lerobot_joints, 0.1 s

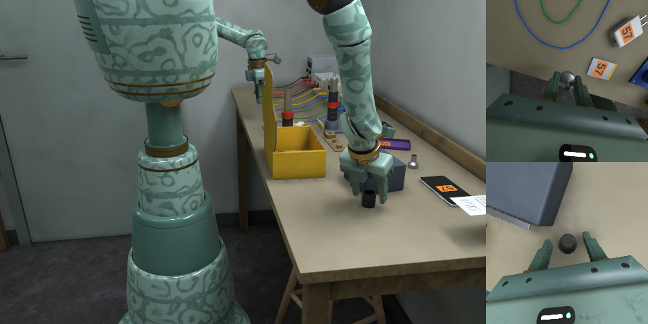R joints 53 63 -125 72 -112 -2 21, 312 -496 850, 33 9 -94, 30 -95 2, 59. L joints 48 28 -78 68 -145 76 3, 465 202 911, 6 -2 -100, -32 -95 0, 28. Torso joints 552. Base. Camera -440 -1150 1346, 48 79 -39, 85 -53 -3
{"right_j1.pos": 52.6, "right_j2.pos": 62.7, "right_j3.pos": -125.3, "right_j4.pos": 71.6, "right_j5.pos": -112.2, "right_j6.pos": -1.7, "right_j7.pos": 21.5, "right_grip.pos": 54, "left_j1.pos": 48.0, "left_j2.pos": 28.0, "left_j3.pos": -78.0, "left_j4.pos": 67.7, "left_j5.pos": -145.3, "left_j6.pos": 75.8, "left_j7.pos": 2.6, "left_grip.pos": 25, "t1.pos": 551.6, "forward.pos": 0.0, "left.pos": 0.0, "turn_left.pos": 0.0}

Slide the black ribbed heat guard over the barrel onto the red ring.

{"right_j1.pos": 52.7, "right_j2.pos": 62.5, "right_j3.pos": -125.6, "right_j4.pos": 71.4, "right_j5.pos": -112.1, "right_j6.pos": -1.9, "right_j7.pos": 21.7, "right_grip.pos": 54, "left_j1.pos": 48.0, "left_j2.pos": 28.1, "left_j3.pos": -78.0, "left_j4.pos": 67.8, "left_j5.pos": -145.3, "left_j6.pos": 75.9, "left_j7.pos": 2.7, "left_grip.pos": 16, "t1.pos": 551.6, "forward.pos": 0.0, "left.pos": -0.1, "turn_left.pos": 0.0}
